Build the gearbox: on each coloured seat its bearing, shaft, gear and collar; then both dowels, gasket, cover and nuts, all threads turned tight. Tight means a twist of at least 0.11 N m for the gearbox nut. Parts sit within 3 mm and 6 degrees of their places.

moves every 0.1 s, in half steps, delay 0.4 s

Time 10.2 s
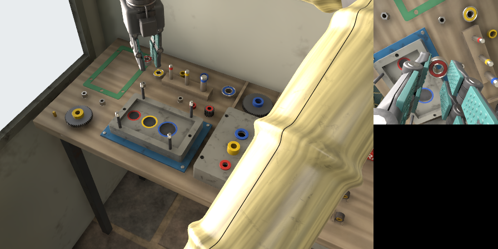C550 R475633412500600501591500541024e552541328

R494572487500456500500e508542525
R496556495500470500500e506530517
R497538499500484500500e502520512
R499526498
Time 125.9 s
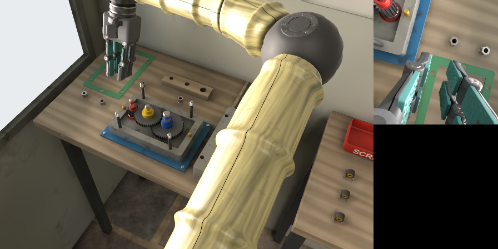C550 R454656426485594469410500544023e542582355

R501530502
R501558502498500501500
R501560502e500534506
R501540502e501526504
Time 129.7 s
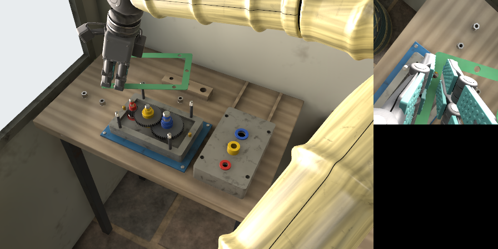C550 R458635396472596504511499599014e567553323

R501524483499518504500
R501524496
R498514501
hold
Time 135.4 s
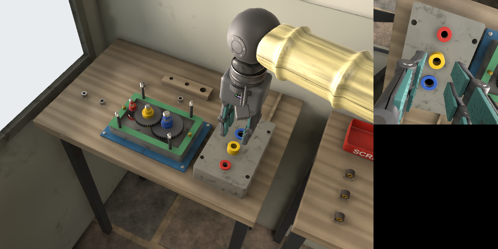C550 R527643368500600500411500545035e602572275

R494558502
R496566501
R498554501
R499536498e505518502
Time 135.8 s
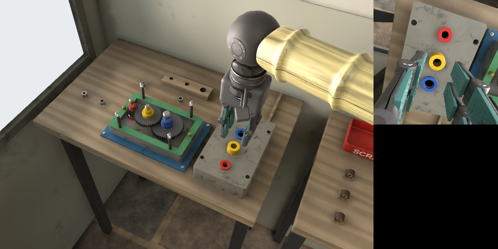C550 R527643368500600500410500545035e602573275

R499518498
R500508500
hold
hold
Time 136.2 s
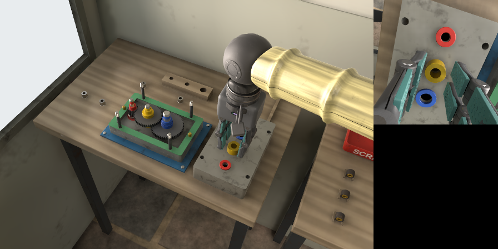C550 R526656368500600500411500545035e602575278

R497498499500498500465
hold
hold
hold
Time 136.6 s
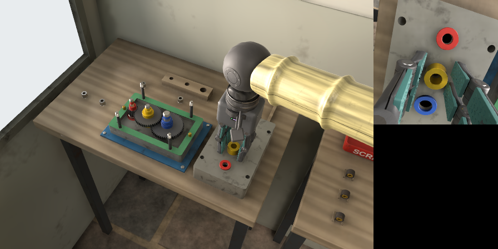C550 R526658368500600500411500545035e602577278

hold
hold
R498488501
R498474501500502500500
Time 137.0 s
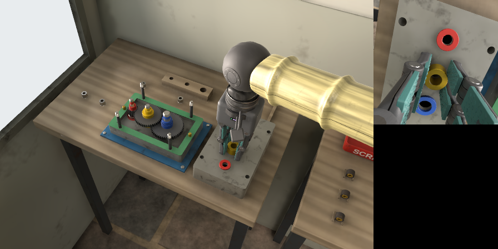C550 R526658368500600500410500544023e602577278

R498452501502514499500
R496438501501526497500
R491424503501534497500
R487420506501536497500e492474501
R484422508501538497500e489472506
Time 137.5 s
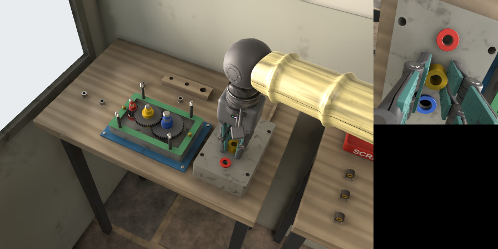C550 R526656368500600499411500545023e602576278

R480428509501538497500e484462510
R471432514501538497500
R462436517501538497500
R455444522501538497500
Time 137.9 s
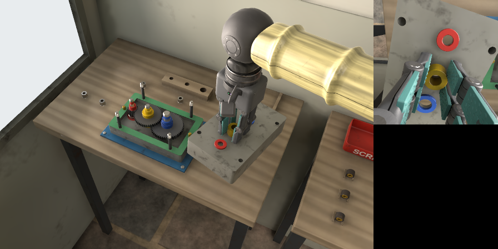C550 R525641369501600499426501567023e600571277

R449452524503538497500
R443464526503538497500
R439472527501536497500e457458548
R438482528501536497500e455464553
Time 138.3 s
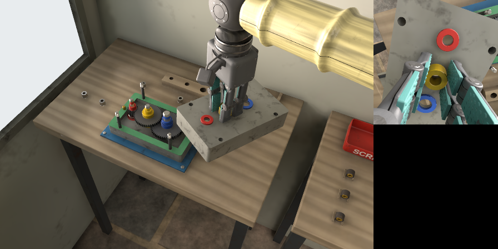C550 R518628372501600498449502586023e596562281

R436490530501538497500
R436494530501538497500
R436498528501538496500
R436498528503538497500e445468550
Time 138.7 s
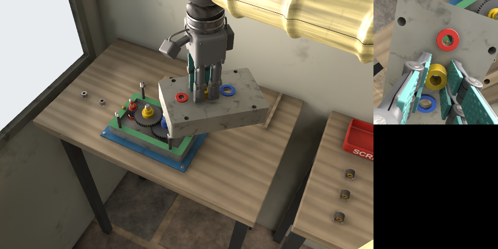C550 R506622378502600498476502597023e588552290

R436500528503536497500e445474550
R438504529501536497500
R440508529501538497500
R447516524503534497500
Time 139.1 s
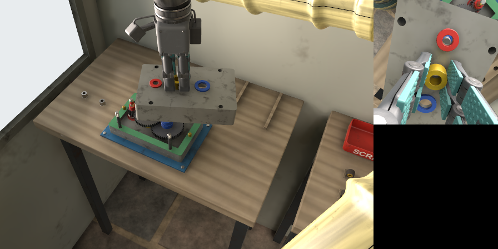C550 R493622385503600498506502600023e576543302

R459520516501528496500
R479524507499516498500e475500527
R492520503e494510515
R499510498
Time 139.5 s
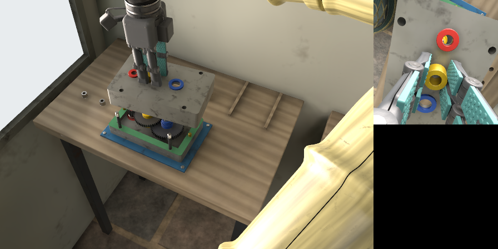C550 R480625391504600498534501594023e565538313

R501498497499500498500
hold
hold
R499496498
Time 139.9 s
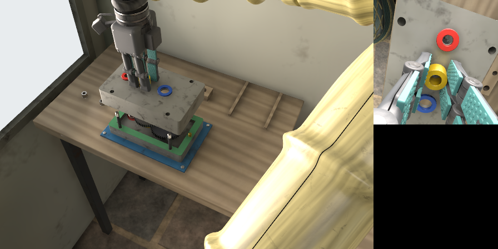C550 R476631393504600498543500590023e559538318

R499498498501500497500
R499502498501500496500
R497506499
R497508499
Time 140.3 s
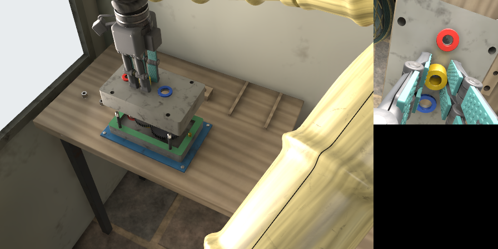C550 R476631393504600498543500590023e559537319

R499508498
R499506498
R499504498
R500502500
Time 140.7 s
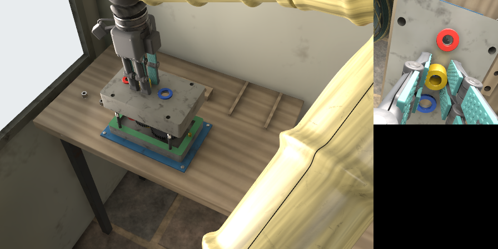C550 R475633393506600498543499590023e558537319

R500502500
R499504498
R497506499
hold
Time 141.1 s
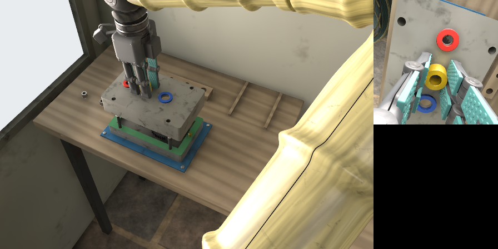C550 R475635393506600498543499590023e558538320

hold
hold
hold
hold
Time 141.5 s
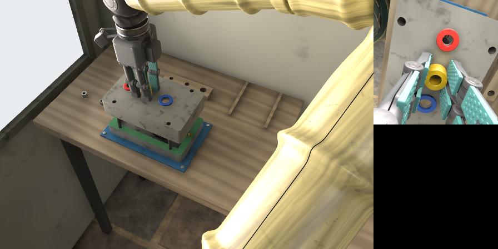C550 R475638393506600498543499590023e558538321

R500514500e503512509
R499532498
R499542498
R497538499
R497524499
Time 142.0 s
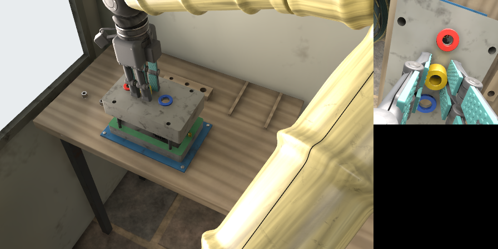C550 R475638393506600498543499590023e558538321

R499512498
hold
R499498498
hold
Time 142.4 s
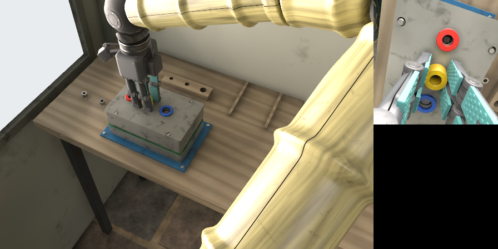C550 R475648393506600498543499590023e557542325

hold
R499502498500500500510
R499502498500500500508
R500500500
hold
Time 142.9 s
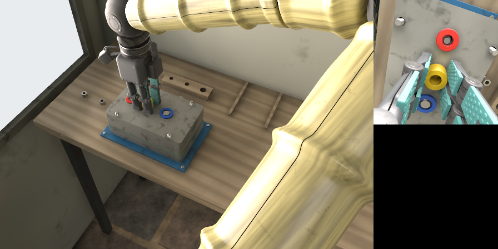C550 R475649393505600498543500590023e557543325

R498490501499496498500
R498474501500494500500e502496493
R485458507500476500500e501500497
R466452518497444503500e491506511
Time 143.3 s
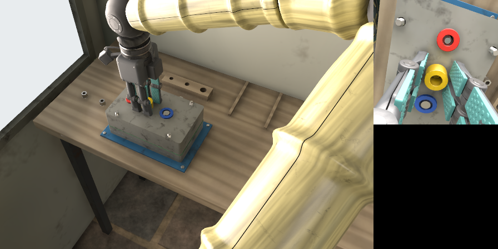C550 R476649393505600498543500590031e558543325

R441464533495418504500e476518536
R422492545498404505500e463534559
R414518550498400505489e452546571
R412532551498398505500e447554575
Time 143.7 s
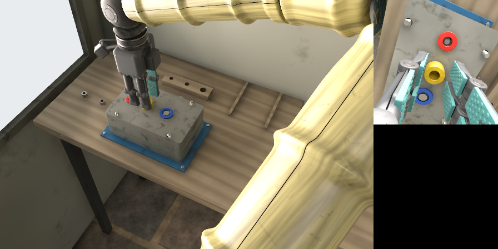C550 R474643394506600499530500595031e558542324

R415538548499398504500e448560571
R421540546499404504500e452558563
R436542536499418504500e460554550
R456540526501436504500e474544534
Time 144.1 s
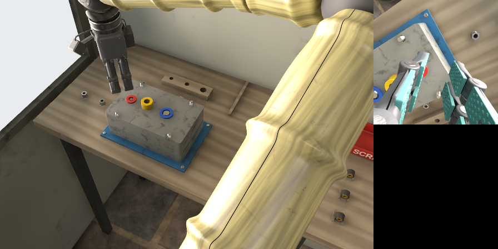C550 R457642403503600499461503592024e550548335

R475536513501458504500e486534522
R489528506e496520512
R496520501e500514506
R500510500502500499500e501504502
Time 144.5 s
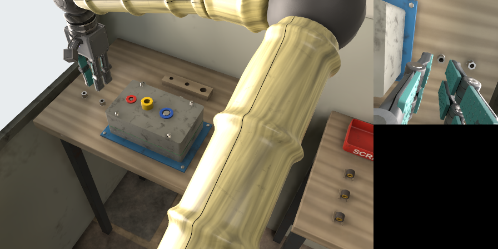C550 R442650412502600499413502549020e540560349

hold
R499498498
hold
hold
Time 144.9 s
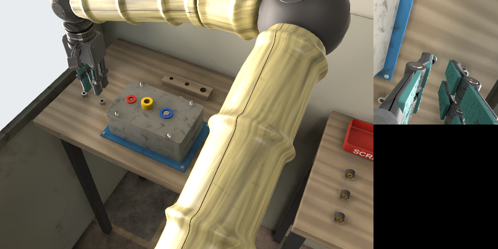C550 R440656414500600500407501537020e538566352

R506530498
R510560499499500503500
R508564499e509534508
R504546499e504528507
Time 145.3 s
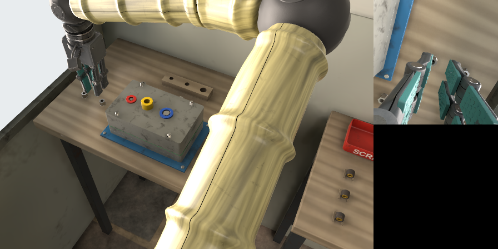C550 R440656413501600500407501537020e538566352

R499526498e498518507
R497516499
hold
hold
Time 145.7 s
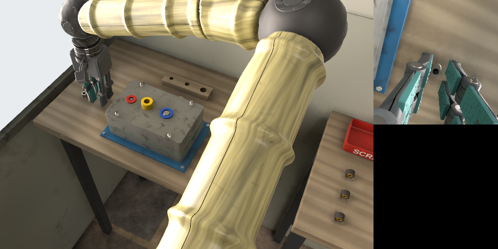C550 R442666413500600499407500537020e538570353

R500498500500500500479
hold
hold
hold
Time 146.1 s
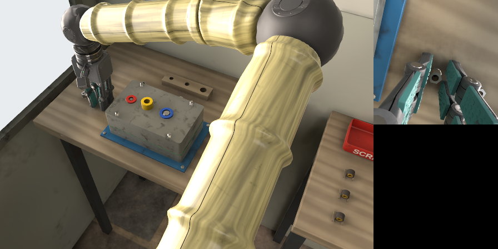C550 R442670413500600500407500537020e538573354

hold
hold
R500482500500498500500
R501462497500494500500
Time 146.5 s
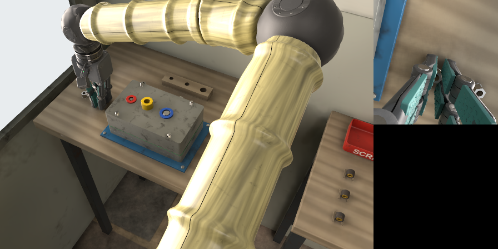C550 R442669413500600500407500537009e538573354

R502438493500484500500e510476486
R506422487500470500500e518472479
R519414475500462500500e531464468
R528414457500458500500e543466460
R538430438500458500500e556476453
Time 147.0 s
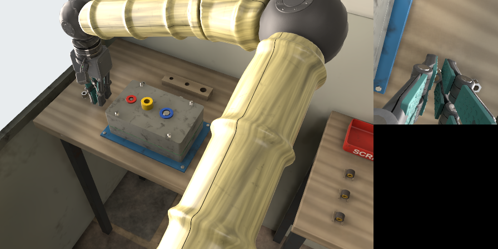C550 R442664413500600500406500534009e539570353

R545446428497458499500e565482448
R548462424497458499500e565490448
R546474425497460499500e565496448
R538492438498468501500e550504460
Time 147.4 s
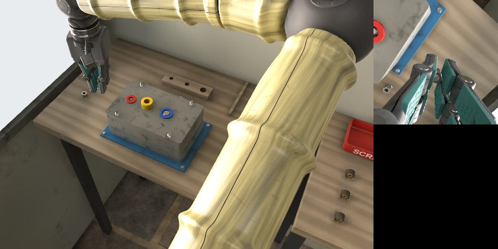C550 R446646406499600501400499506010e546564347

R528506457498478501500e533510474
R514520478497488499500e516512492
R502522495e503510503
R498514501
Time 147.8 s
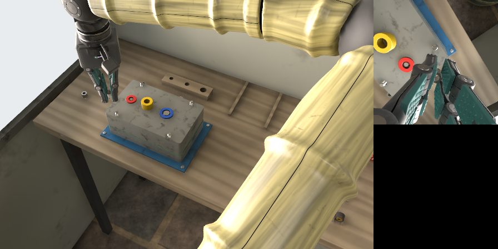C550 R456639390500600501403500476009e559561335

hold
R499500498
hold
hold
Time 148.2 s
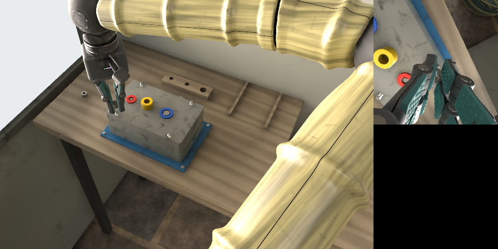C550 R459642386500600499405500469009e564563333

R500500500
R500506500500496500500
R498516501500488500500
R498520501500486500500
R499516498
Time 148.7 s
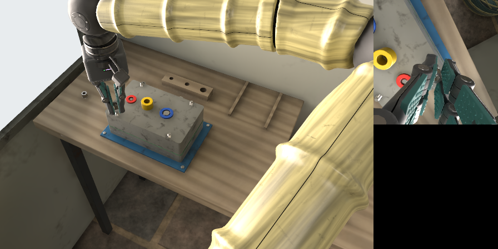C550 R459642386500600500405500469009e564563332

R499510498500488500500
R500508500500468500500e504516505
R498510501500452500500e506524506
R500512500500444500500
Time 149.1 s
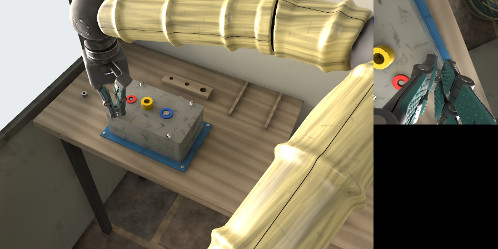C550 R459646386500600499407500462009e564565333

R501508502500478500500
R501508502500540500500e497494499
R501506502502586499500e494480496
R500506500502604499500e490476497
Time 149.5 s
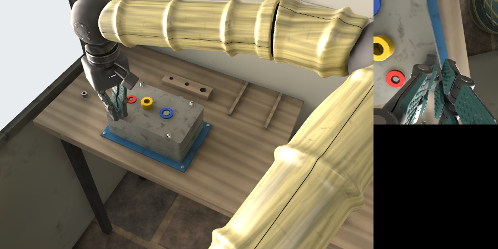C550 R459648386500600499420500440009e564568334

R501506502500608500500
R501506502499608498500e489476498
R501506502501608497500
R501506502501608497500e486470496
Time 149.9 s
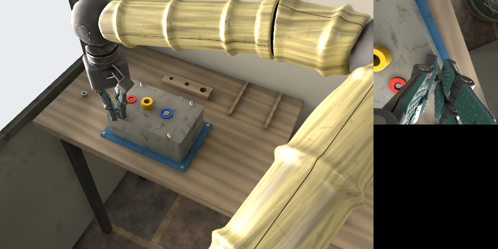C550 R459648386500600500402500478009e564565334

R500506500502608499500
R501506502500608500500e484468495
R501506502499608498500e482468496
R501506502499606498500
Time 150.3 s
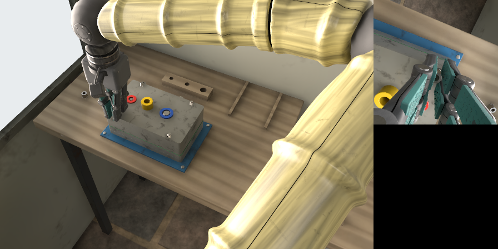C550 R459648386500600500411500545009e562560333

R500506500501606497500e479464494
R500506500501608497500
R501506502499610498500e475462494
R501506502499612498500
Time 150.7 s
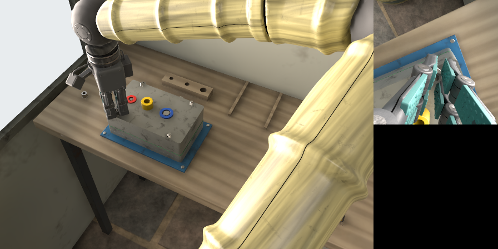C550 R459648386500600500469500595009e559553331

R500506500499614498500e470456491
R500506500499614498500
R500506500499612498500e463454491
R500506500501612497500
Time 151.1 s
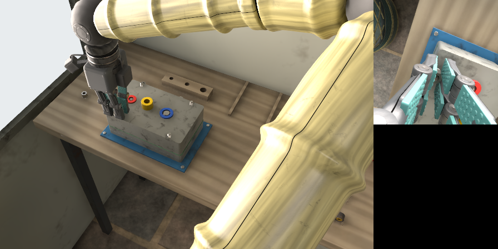C550 R459648386500600500545500589009e554545330

R500506500499614498500e454450488
R500506500499616498500e449450488
R500506500499618498500e440446486
R500506500499618498500e432442485
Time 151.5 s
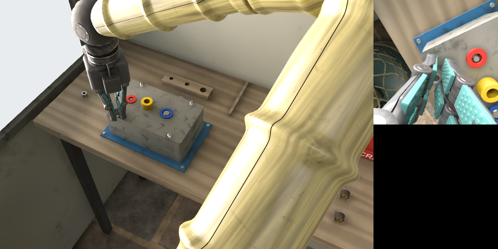C550 R459648386500600500598500517009e545532326

R500506500501618497500e425442483
R500506500501618497500
R500506500499618498500e411446482
R500506500499612498500e415454485
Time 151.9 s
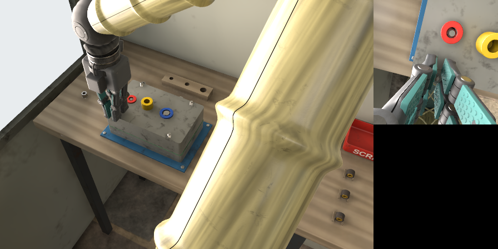C550 R458648386499600500584500446009e537524324

R500506500499572498500
hold
R500504500499506498500
hold
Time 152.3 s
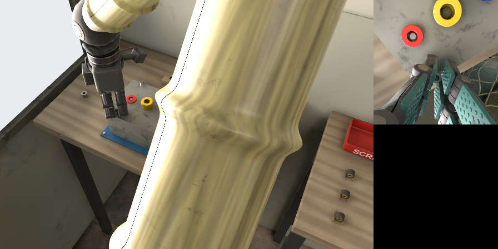C550 R458648386499600500506500400009e517510319

R500504500499502498510
R500504500500500500509
hold
hold
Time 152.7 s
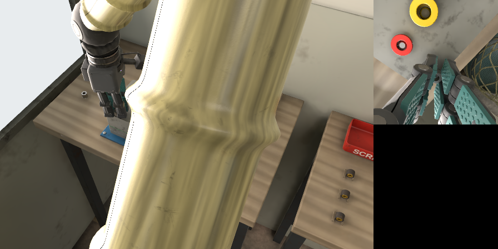C550 R458648386500600500494500400009e514508318

R500500500499494498500
R500500500500454500500e537520511
R500500500500408500500e573542517
R502500499500386500500
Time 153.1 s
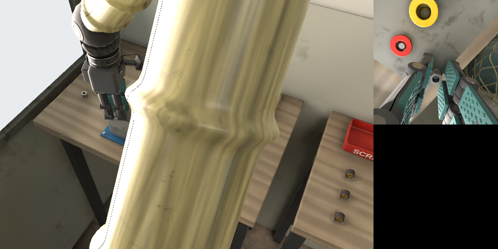C550 R459649386499600500494500400018e514509319

R500500500500384500500e581558521
R496500501498384501500
R500502500498384501500e570560520
R501502502499386503500
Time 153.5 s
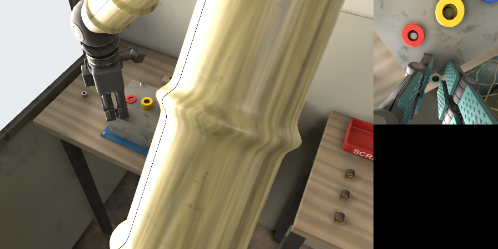C550 R459649386500600500548500412018e526515321

R500500500499388503500e556556515
R497500499500388500500e549554513
R497500499500388500500
R500500500498390501500e538550512
